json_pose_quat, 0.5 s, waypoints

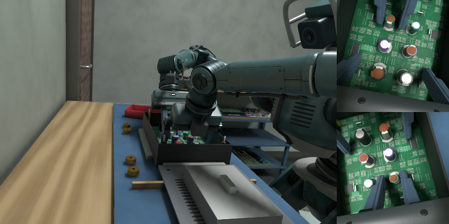R 475 -18 43, -1 52 -86, 100 1 -1, 26. L 455 65 39, 1 -45 -89, -100 -1 0, 110. Base. Camera 648 643 272, -22 -94 -24, -97 20 10
{"right": {"position": [0.475, -0.018, 0.043], "rotation": [0.194, -0.677, -0.685, -0.186], "gripper": 0.026}, "left": {"position": [0.455, 0.065, 0.039], "rotation": [0.162, 0.692, -0.684, 0.164], "gripper": 0.110}, "base": [0.000, 0.000, 0.000]}

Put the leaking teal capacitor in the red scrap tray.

{"right": {"position": [0.478, -0.018, 0.042], "rotation": [0.194, -0.678, -0.685, -0.185], "gripper": 0.000}, "left": {"position": [0.455, 0.065, 0.024], "rotation": [0.159, 0.693, -0.686, 0.156]}}
